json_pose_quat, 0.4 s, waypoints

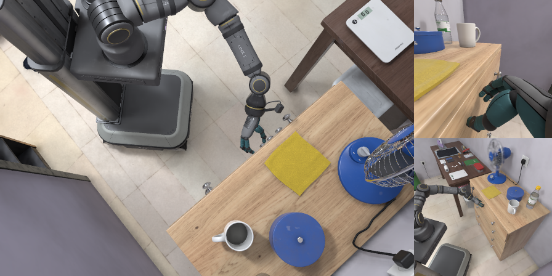R 521 -270 101, 48 -50 -72, -72 -70 0, 42, tips 13 12 105, 18 66 105, 3 67 106. Camera 359 -459 1201, -1 18 -98, 100 8 1
{"arm": {"position": [0.521, -0.270, 0.101], "rotation": [0.145, 0.855, -0.360, 0.345], "gripper": 0.042, "thumb": [0.013, 0.012, 0.105], "index": [0.018, 0.066, 0.105], "middle": [0.003, 0.067, 0.106]}}

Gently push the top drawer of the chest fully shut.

{"arm": {"position": [0.531, -0.280, 0.101], "rotation": [0.144, 0.856, -0.355, 0.347], "gripper": 0.045, "thumb": [0.013, 0.011, 0.105], "index": [0.021, 0.071, 0.106]}}
